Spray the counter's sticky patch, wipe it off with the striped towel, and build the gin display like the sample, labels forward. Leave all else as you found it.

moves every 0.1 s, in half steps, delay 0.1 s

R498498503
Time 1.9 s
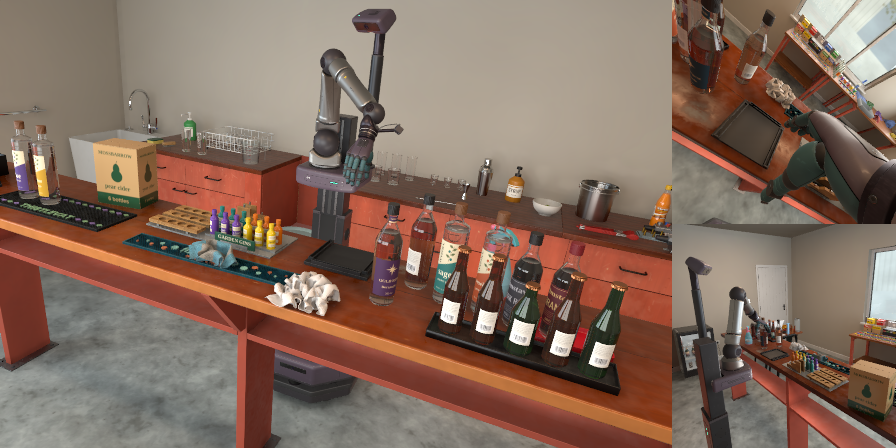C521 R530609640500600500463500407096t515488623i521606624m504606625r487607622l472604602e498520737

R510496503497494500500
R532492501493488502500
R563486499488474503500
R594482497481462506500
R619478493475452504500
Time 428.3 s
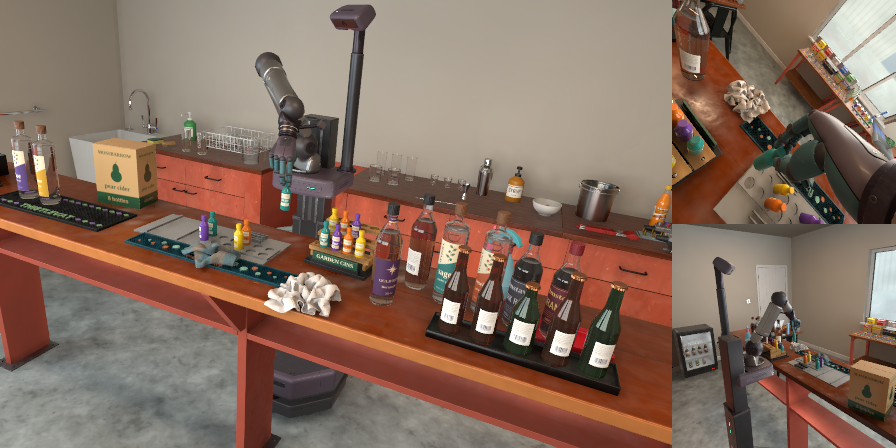C521 R477605603501600501487501401009t514532625i524557626m506557625r490543557l478541552e445527707

R667466486499524502500e582504426
R666468493499524502500e582512426
R664470499498524499500e584518426
R660474506498522499500e587522430
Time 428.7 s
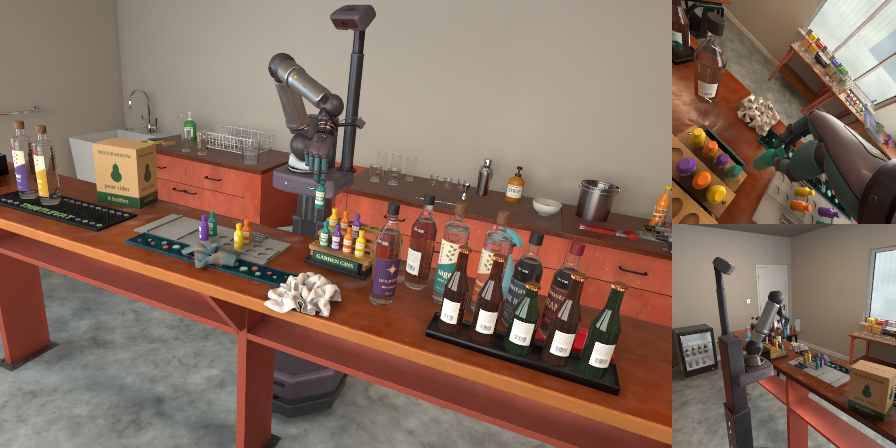C521 R504600600500600500473500404009t514532625i524557626m506557625r490543557l478541552e458528696

R651488511498522499500e588528431
R633522516500518500500
R611564517500516500500
R580602516500510500500
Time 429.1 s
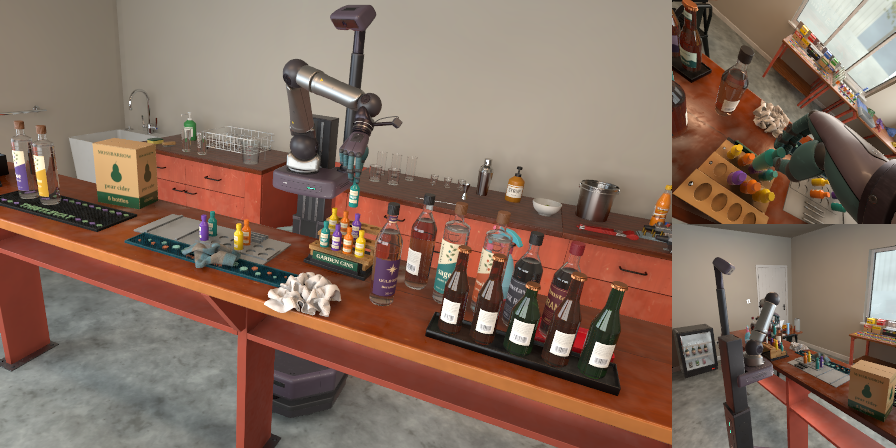C521 R528600601500600500462500408009t514532625i524557626m506557625r490543557l478541552e471533685

R552622514500506500500
R527614510e528536456
R511590508e516530465
R502554507e507520478
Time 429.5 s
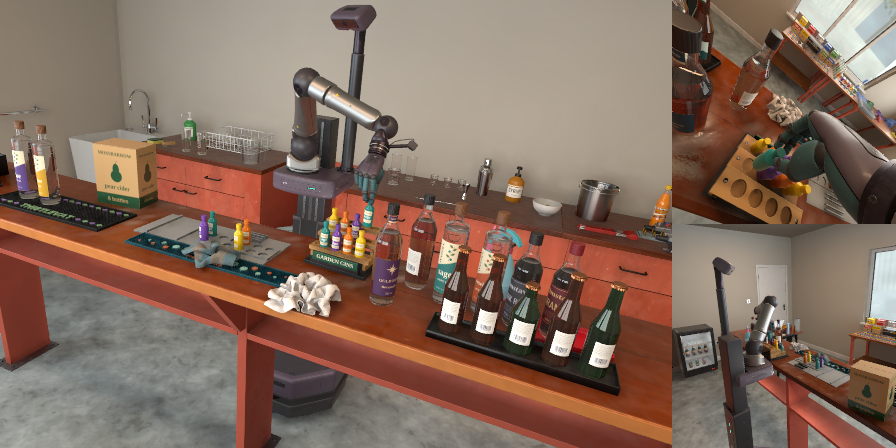C521 R537619603500600500458500409009t514532625i524557626m506557625r490543557l478541552e477539677

hold
hold
hold
hold
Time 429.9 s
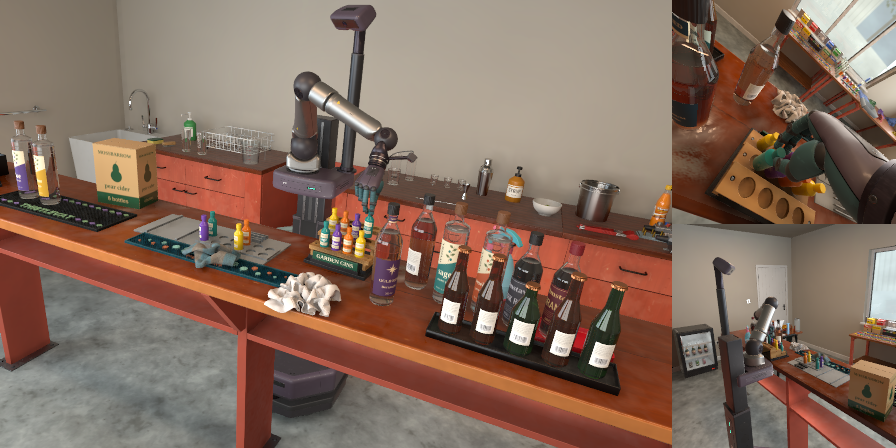C521 R537624603500600500458500409009t514532625i524557626m506557625r490543557l478541552e478540676

hold
hold
R498496503500502500500
hold
hold
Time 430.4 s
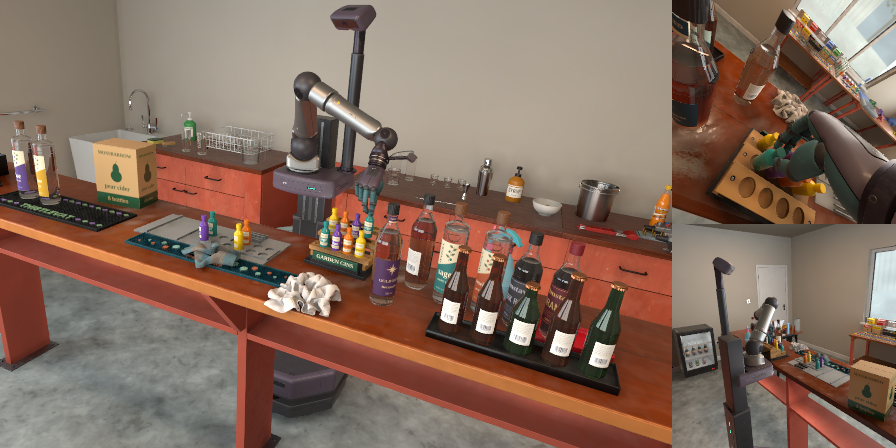C521 R537624603500600500458500409009t514532625i524557626m506557625r490543557l478541552e478540676

hold
R498498503
R498502503t501508498i498492497m500499499
R497506500
R498510499
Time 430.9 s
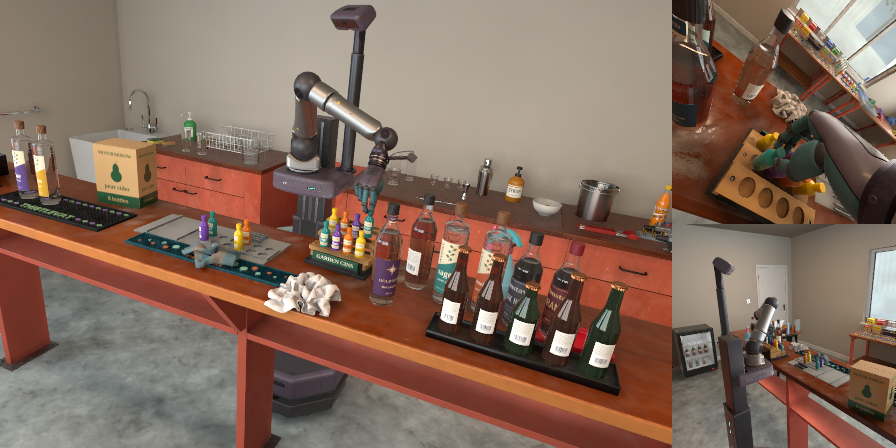C521 R537624603500600500458500409009t514532625i524557626m506557625r490543557l478541552e478540676

R498512496
R500512497
R498510499
R499510502
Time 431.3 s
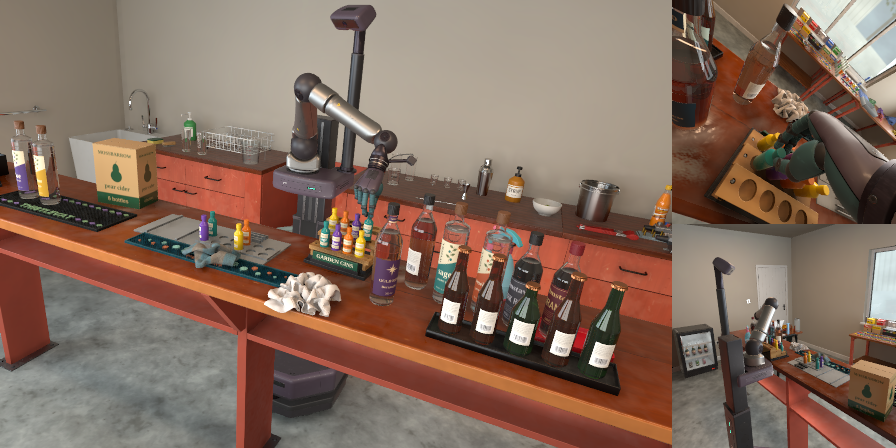C521 R537626602500600500458500409009t514532625i524556626m506557625r490543557l478541552e478541675

R498510503
R499512504
R499512504
R500510503
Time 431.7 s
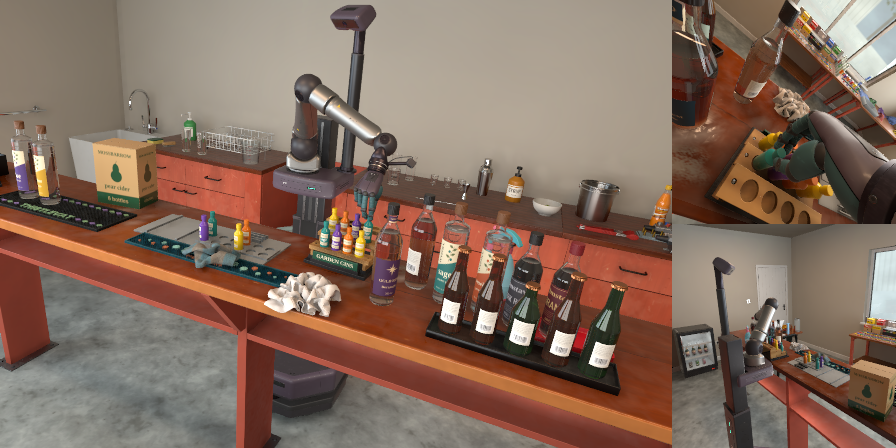C521 R537629602500600500458500409009t514532625i524556626m506557625r490543557l478541552e479542674

R499508502
R498506503
hold
hold
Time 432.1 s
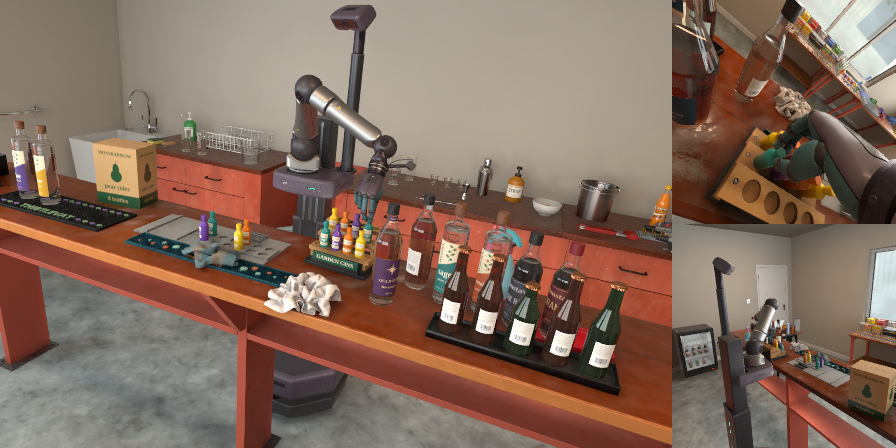C521 R537630602500600500458500409009t513532625i524556626m506557625r490543557l478541552e479542674

hold
R499500502
hold
Rt502506499i499495498
Rt501502500i500498500m500499500
R498496503t500499500i500501500m500501500
R495482504498498499500t500497500i500503500m500504500
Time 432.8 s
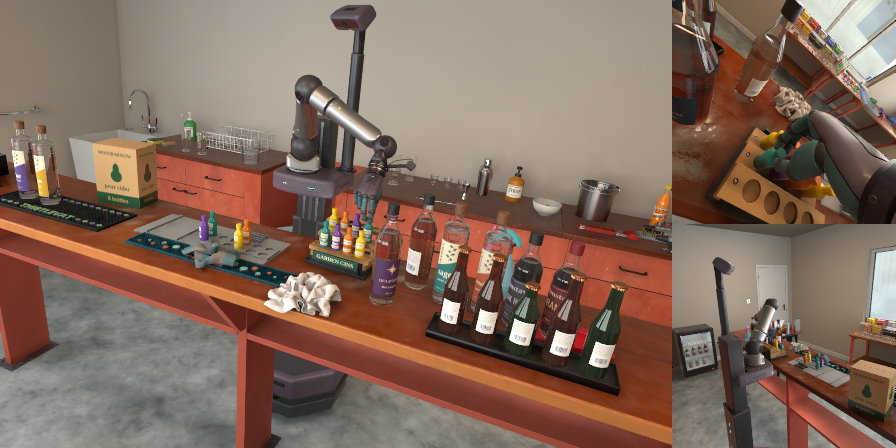C521 R537630602500600500458500409010t513531625i524557626m506557625r490543557l478541552e479542674

R486464505t500495500i500505500m500506500
R460446510498492499500t501492499i500513499m500511500r500500503l500500502e459470532
R428438517500484500500t501494499i500510499m500508500r500498506l501498505
R388444524500476500500t501499499i500506499r500499504
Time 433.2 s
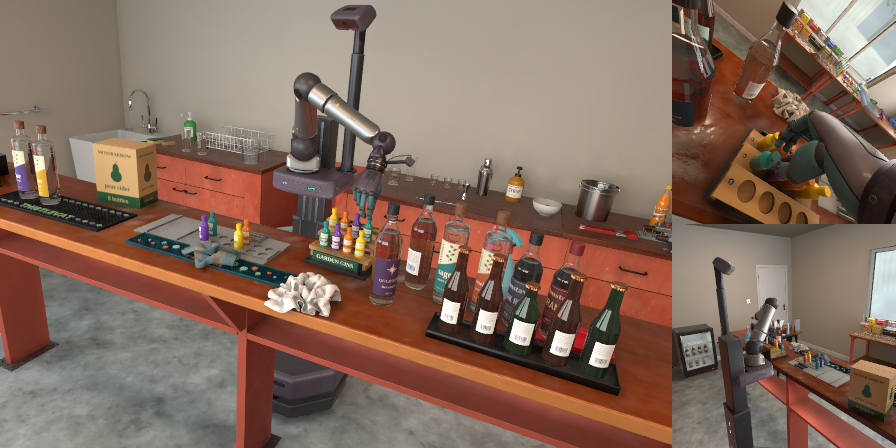C521 R534624603500600500460500408025t514525625i524565626m506565625r490543558l478541553e474538679

R360456529500470500500t501502500i500501500r500497504l500499502
R342480533500466500500r500498503l500500502e400448603
R335502532500464500500r500498503e405460599
R332520533500464500500r500500502l501499502e408474591
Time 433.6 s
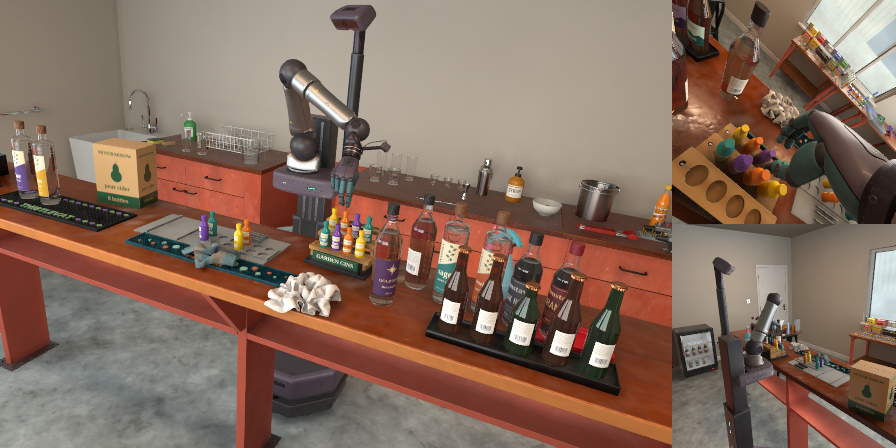C521 R512618607500600500476500403027t515526624i524568625m506568625r490540564l478539557e458529695

R332530533500464500500r500500502l501500502e411486584
R334538534500464500500r500501501e407502573
R334542534500464500500r500501501e394520563
R334544534500466500500e375540559
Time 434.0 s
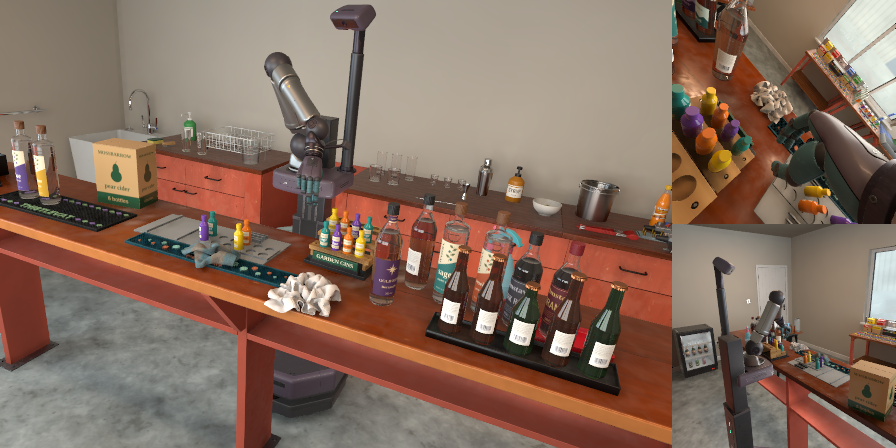C521 R485623611500600500497500400027t515526624i524568625m506568625r490540566l479539559e442528707

R335544532500466500500e353566558
R335546532499466502500e337594564
R337546532499466502500
R351542530499468502500
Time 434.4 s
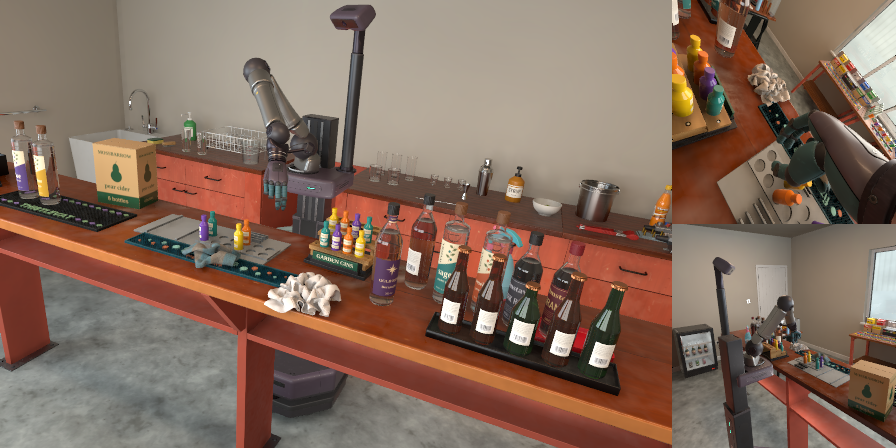C521 R458631616500600500516500401027t515526624i524568625m506568625r490540566l479539559e417541717

R372538525500472500500
R411538519500480500500
R449536512500488500500
R480528507
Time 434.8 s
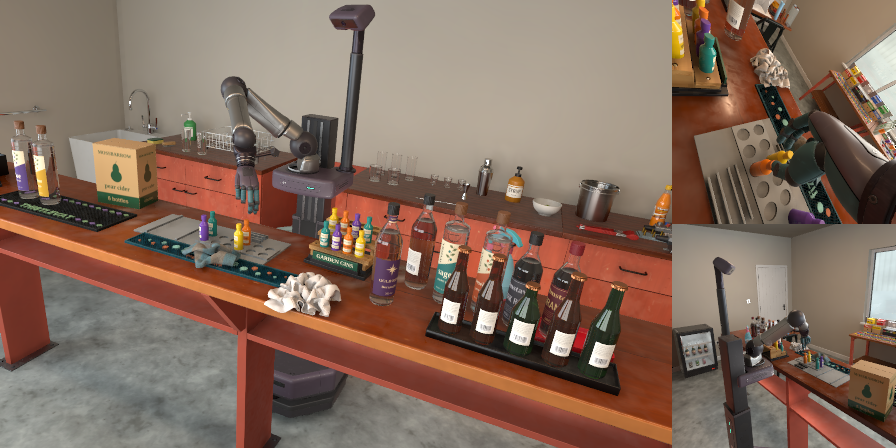C521 R438638620501600500530500405027t515526624i524568625m506568625r490540566l479539559e402557725

hold
hold
hold
R502498501
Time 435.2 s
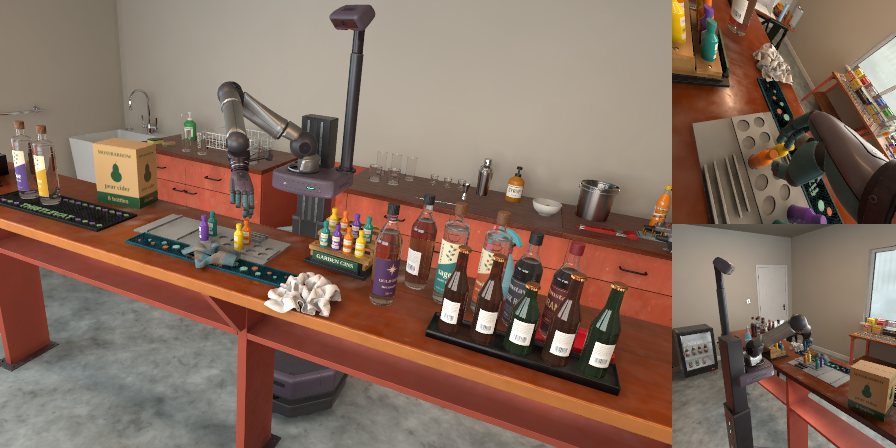C521 R436641620500600500532500405027t515526624i524568625m506568625r490540566l479539559e401558725

hold
hold
hold
R504500501
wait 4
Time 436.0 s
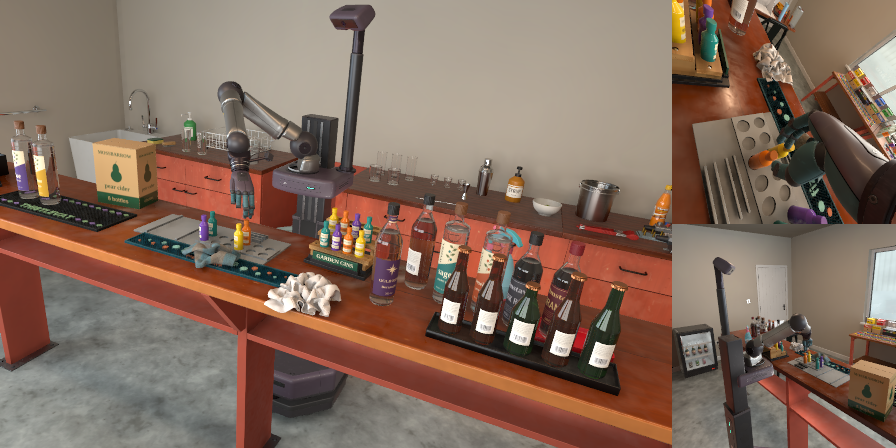C521 R437641620500600500532500405027t515526624i524568625m506568625r490540566l479539559e401558725

R500512503
R500526503
R500538503e491516488
R502538501
R502526501
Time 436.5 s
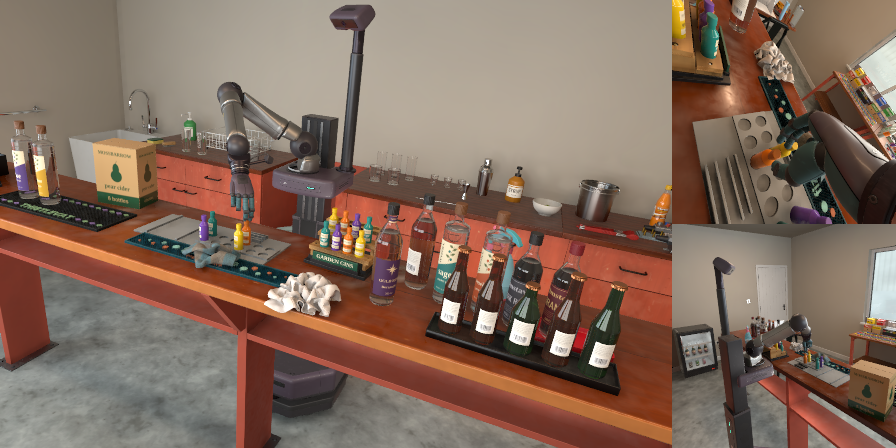C521 R437645620500600500532500405027t515526624i524568625m506568625r490540566l479539559e400560723

hold
hold
hold
Rt500505500i500495500m500496500
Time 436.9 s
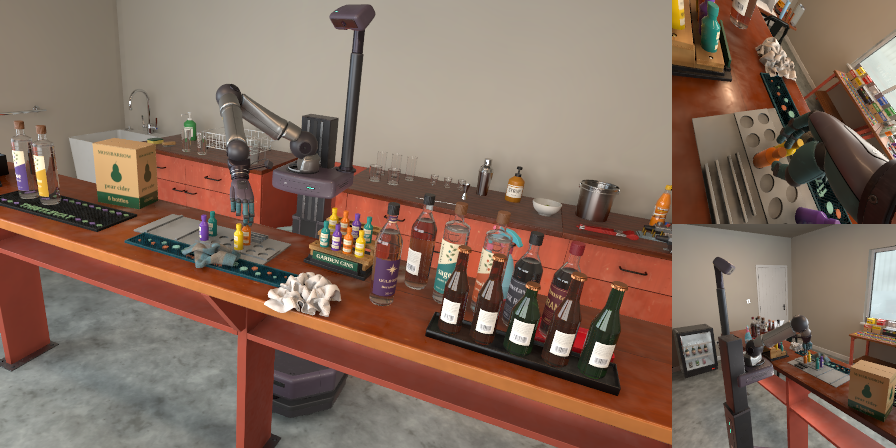C521 R437648620500600500532500405027t515526624i524568625m506568625r490540566l479539559e400560723

hold
Ri500495500m500496500
Rt500504500i500495500m500496500
Rt500503500i500495500m500496500
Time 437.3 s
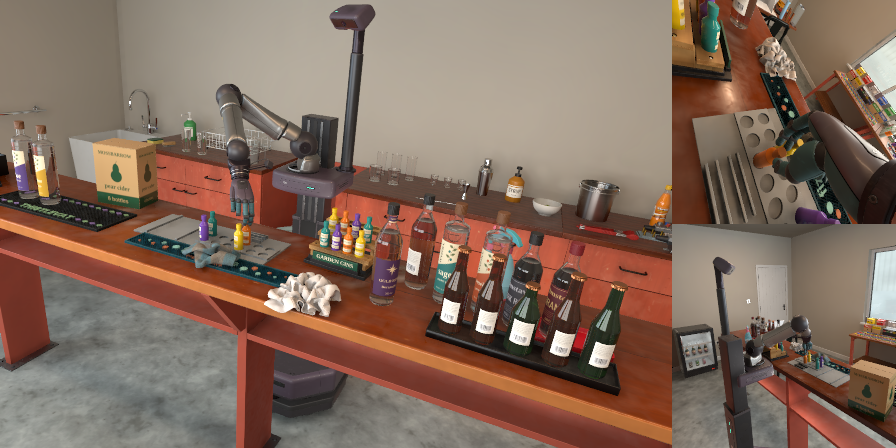C521 R437648620500600500532500405017t515531624i524562625m506563625r490540566l479539559e400560723

Rt500504500i500495500m501496500
Rt500504500i500495500m501496500
Rt500499500i500499500m500496500
Rt500501500i499498500m499500500
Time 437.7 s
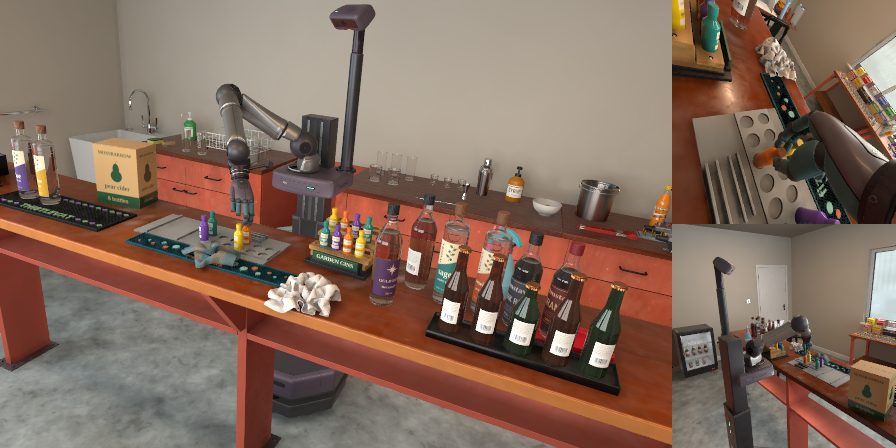C521 R437647620500600500532500405011t515532625i524559626m507559625r490540566l479539559e400560723

Rt501507498i499497499m500499499r500500499
R500498503t501510498i499496499m500499499r500500497l500500497
R503484502t501508498m500497499
R512466504t501508498i499495498m500496499r500500497
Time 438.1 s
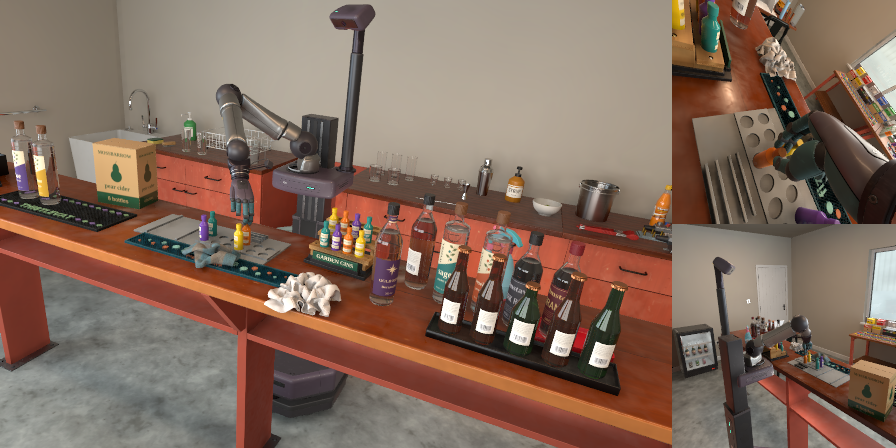C521 R437647620500600500532500405010t515534625i524559626m506559625r490540564l479539557e400560723

R538448506r500500497l501500498
R567440510500502500500l501501498
R598430512500504500500r500500497l500501498e558422493
R618422515t501509497r499500497l500500498e573412492
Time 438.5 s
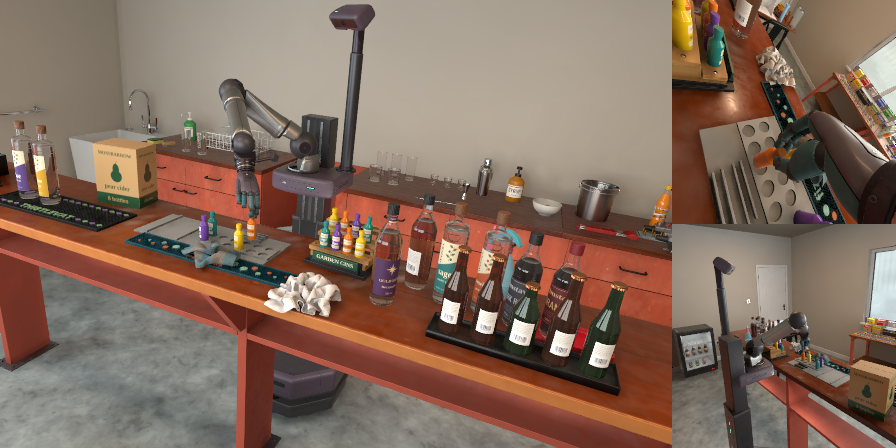C521 R445638621500600500531500405010t515534625i524558626m506559625r491540561l479540555e406552723

R630414516500506500500l500500498e585410493
R635414520r500501498l500501498e590414496
R636412518500506500500e591422498
R635414520e590430499
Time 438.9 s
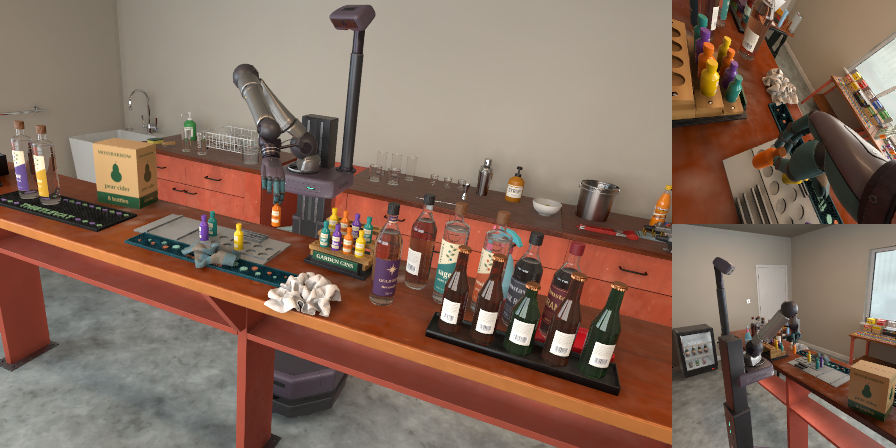C521 R467624624500600500528500404010t515534624i524559626m506559625r490541558l479541552e420537722

R635416520500506500500t501508498r499501499l500501499e587438500
R635418520
R637418519500506500500
R637422519
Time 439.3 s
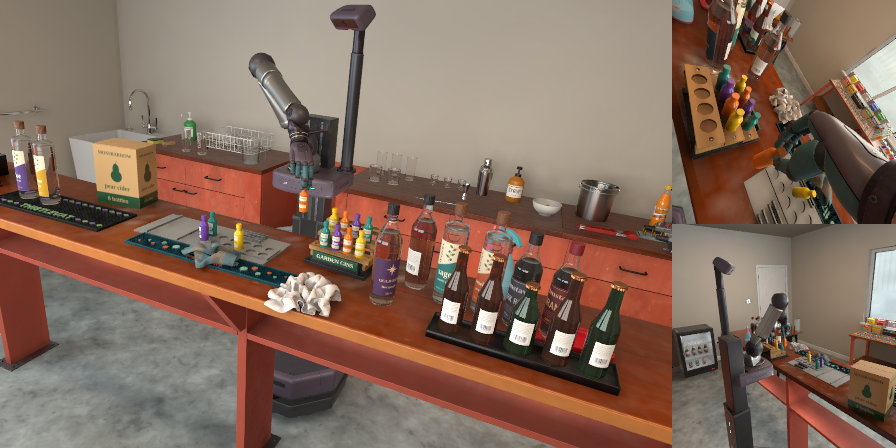C521 R489611626500600500525500403010t515534624i524558626m506559625r490542557l478542552e435528722

R635440520500506500500
R626466518
R605512515e577480472
R581552512500502497500e562490459
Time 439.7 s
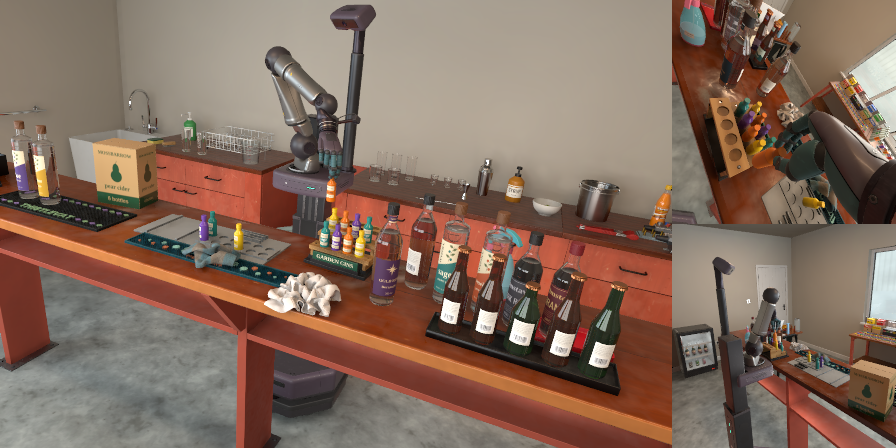C521 R510604629499600500522500403010t515534624i524558626m506559625r490542557l478542552e450522721

R550572510500502497500e544498458
R525568506e530502463
R509544504e516502475
Re507502488
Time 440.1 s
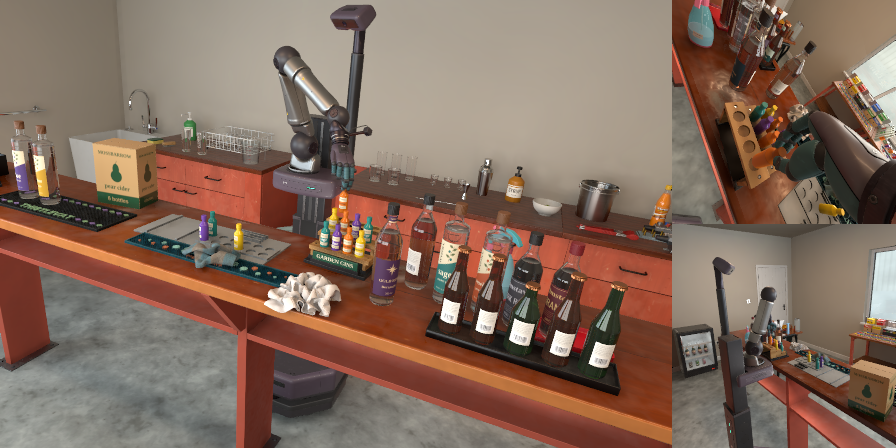C521 R517615629500600500521500402010t515534624i524558626m506559625r490542557l478542552e456522714

hold
R498500503
hold
hold
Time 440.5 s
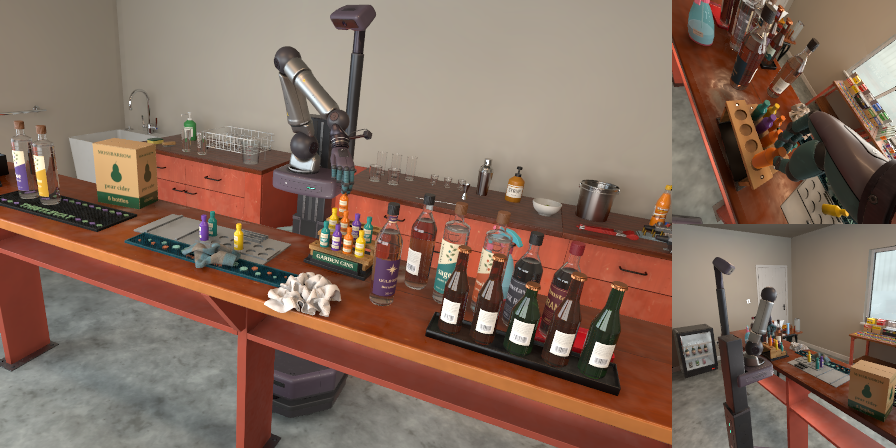C521 R517616629500600500521500402010t515534624i524558626m506559625r490542557l478542552e456522714

hold
hold
R495498504
hold
hold
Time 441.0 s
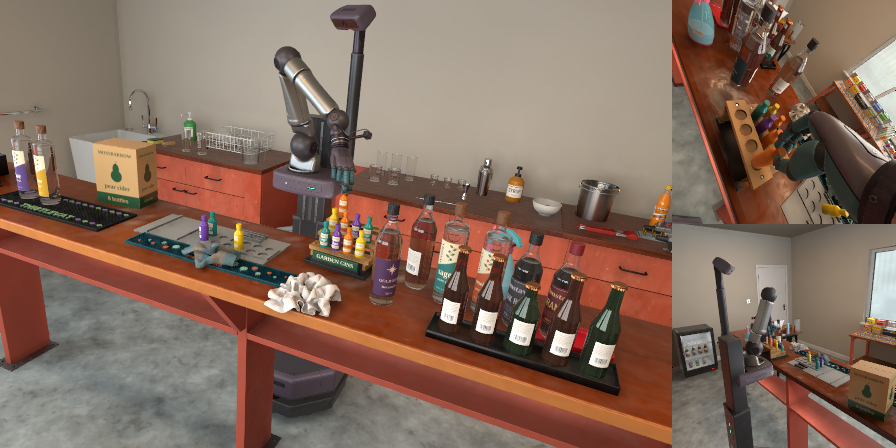C521 R516616629500600500521500402010t515534624i524558626m506559625r490542557l478542552e456522714

Rm499496498r500501499
hold
hold
R498500503
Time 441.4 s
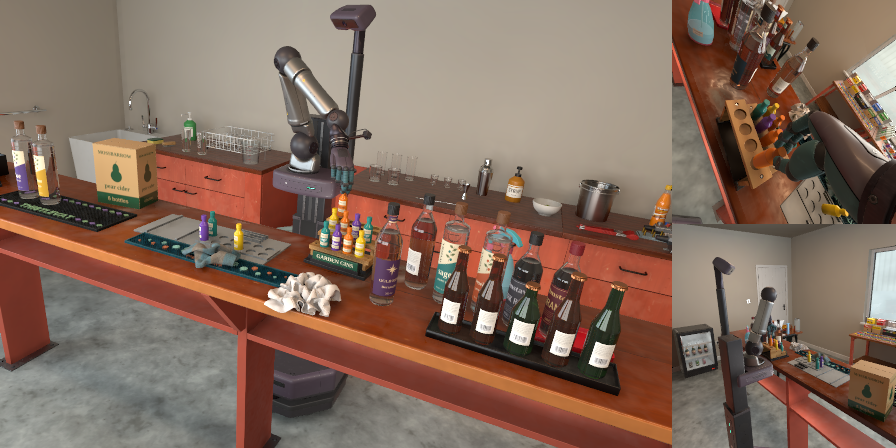C521 R516616629500600500521500402010t515534624i524558626m506558625r490543556l478542551e456522714

R498504503
R495510504
R495512504
R493512502
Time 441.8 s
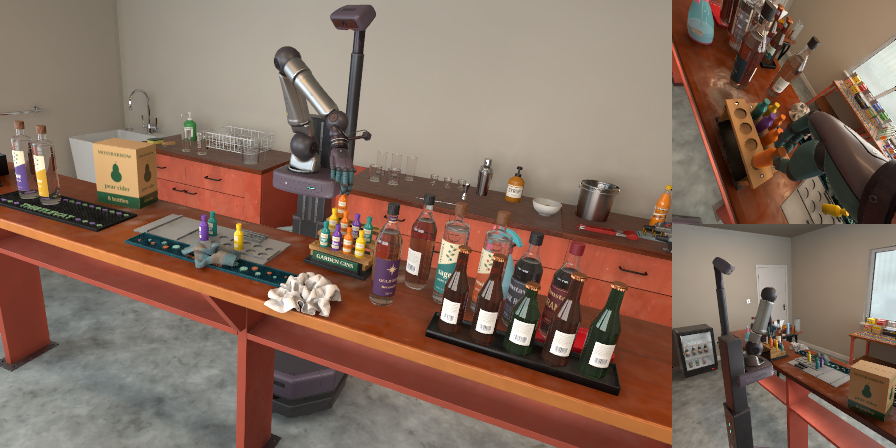C521 R516618629500600500521500402010t515534624i524558626m506558625r490543556l478542551e456522714

R496512502499502502500
R497510500
R499510502
R498510503500500500500
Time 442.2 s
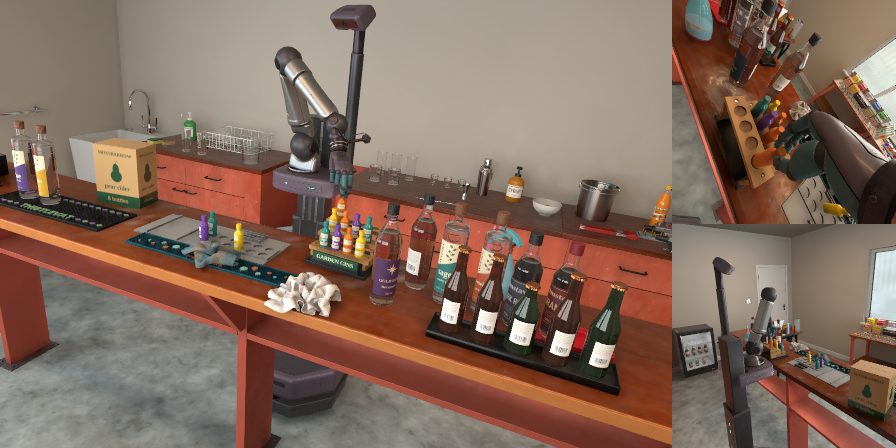C521 R516620629500600500521500402010t515534624i524558626m506558625r490543556l478542551e457522712

R498512503
R498512503
R499510504
R499508504
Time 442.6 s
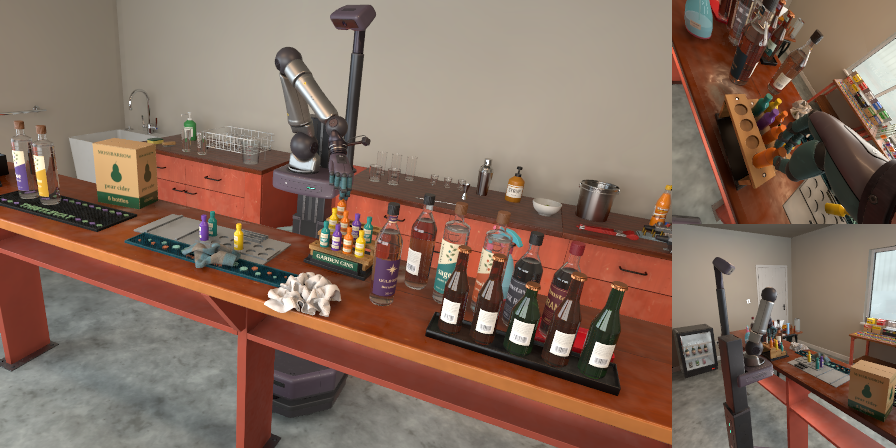C521 R516622629500600500521500402010t515534624i524558626m506558625r490543556l478542551e457522711

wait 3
Rt500505499i500498499m500498499
Rt500501500i500499500m500499500
R499498502t500498500i500502500m500502500
Rt500496500i500504500m500504500
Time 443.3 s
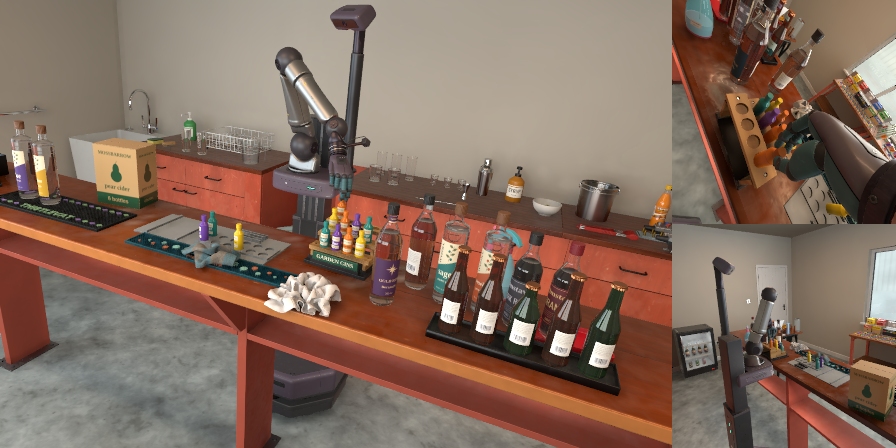C521 R516623629500600500521500402011t515533625i524559626m506558625r490543556l478542551e457522711

Rt500492500i500510500m500509500r500499502l500499501
Rl500498503
Rt500496500i500506500r500498506l501498506
Ri500501500r500499504l500499504
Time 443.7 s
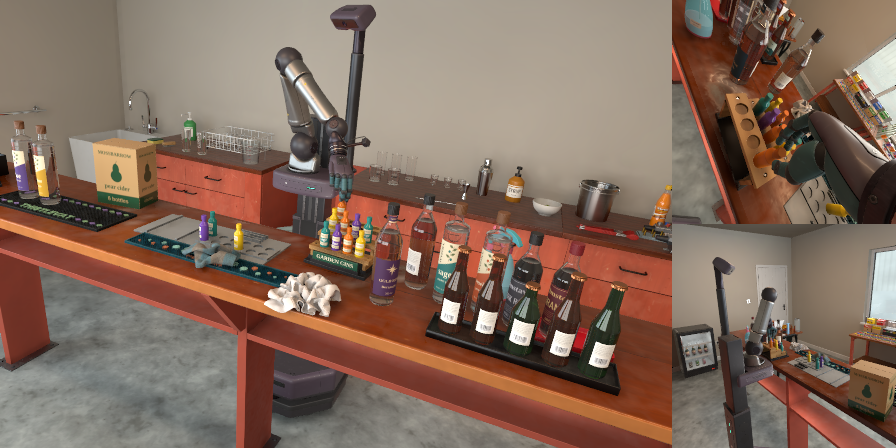C521 R516623629500600500521500402027t515525625i524568626m506567625r490541558l478540553e457522711

Rl501500502
Rm501500500r500500502l500500502
R498492503r500500502
R495476504r500500502
R478462503r500500502l501500501
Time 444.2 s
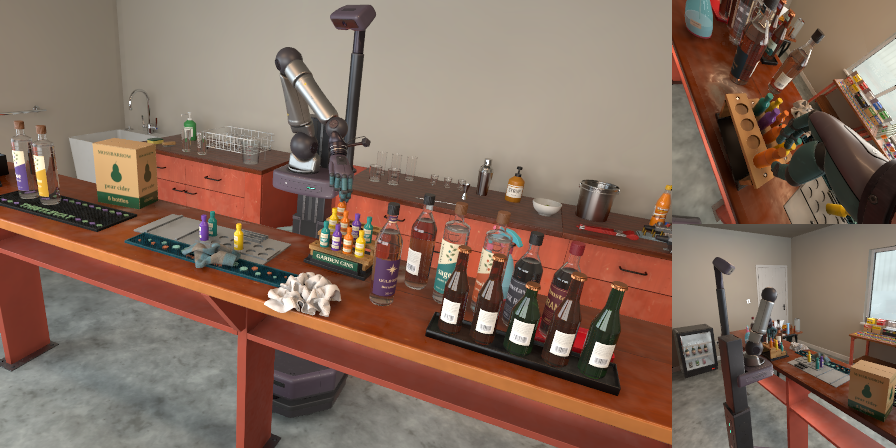C521 R516622629500600500521500402027t515525625i524568626m506567625r490541563l478540558e457522711

R448456506500498500500r500500502l501500501e470494547
R411468506e451500556
R377492509500496500500l500499501e428510554
R352512508500496500500r500500501e408522547
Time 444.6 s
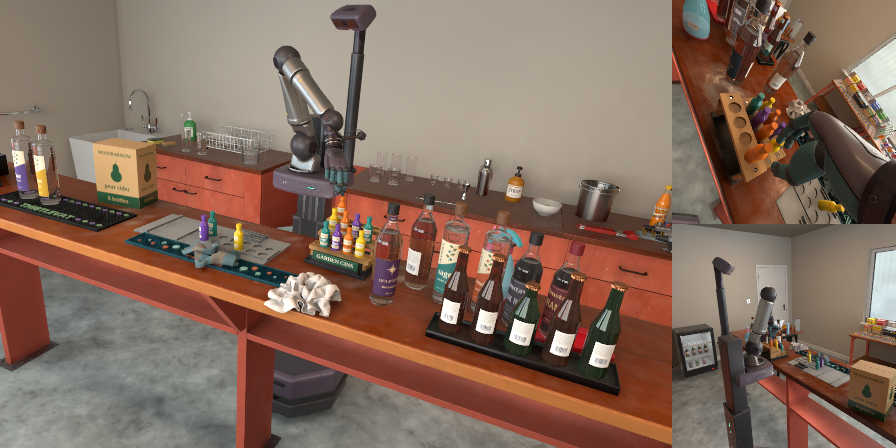C521 R507616630500600500522500402027t515525625i524568626m507567625r490541565l479540559e451522720

R342526508500496500500e392534542
R338530508500496500500
R338532508500496500500
R338534510500494500500
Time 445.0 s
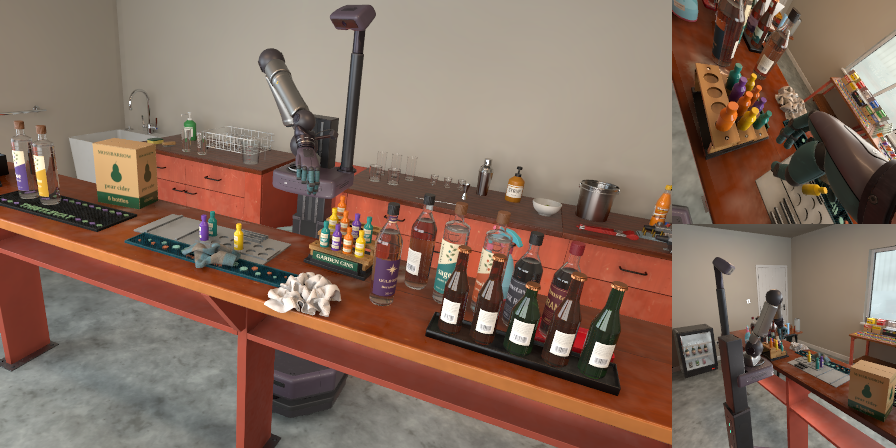C521 R482620630500600500524500403027t515525625i524568626m507567625r490540566l478539560e432528726

R338534510
R338534510500496500500e384592554
R340534509500496500500
R340534509499496502500
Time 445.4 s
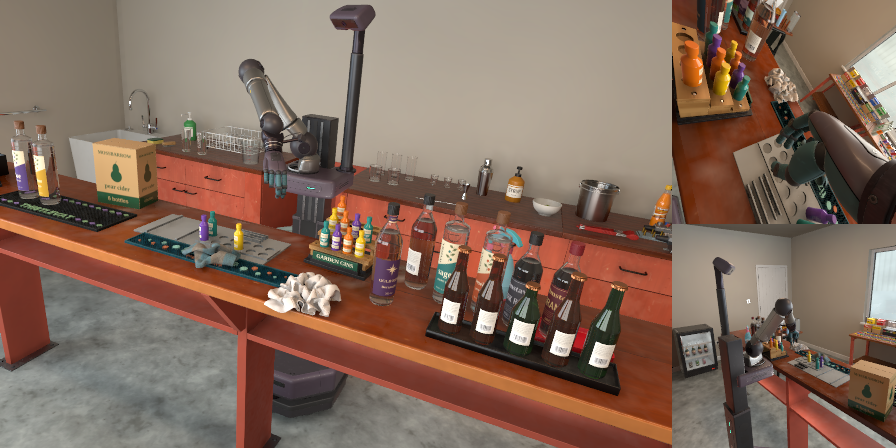C521 R455626632500600500527500404027t515525625i524568626m507567625r490540566l478539560e413543735

R340536509499494502500
R341536510e428604547
R342536508500496500500
R351532507500496500500
